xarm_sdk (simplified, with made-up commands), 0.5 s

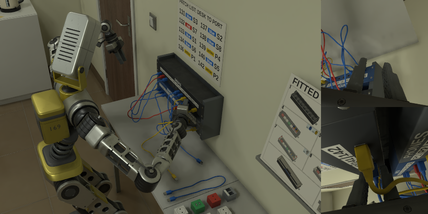R 532 -133 275, 63 77 0, 0 1 -100, 21. L 412 361 304, 29 -30 -91, 72 69 0, 28. Base. Camera -209 -1341 1245, 37 73 -57, 89 -45 0
right.set_servo_cartesian([531.6, -133.3, 275.1, -89.8, 0.5, -39.2])
right.set_gripper_position(161)
left.set_servo_cartesian([412.3, 360.5, 304.4, 179.9, 24.9, 133.7])
left.set_gripper_position(214)
base.move(0.0, 0.0, 0.0)

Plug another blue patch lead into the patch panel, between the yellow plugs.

right.set_servo_cartesian([528.5, -143.7, 275.1, -90.2, -0.1, -39.7])
left.set_servo_cartesian([412.2, 360.7, 304.1, 179.9, 24.9, 133.7])
base.move(0.3, 0.1, 0.0)
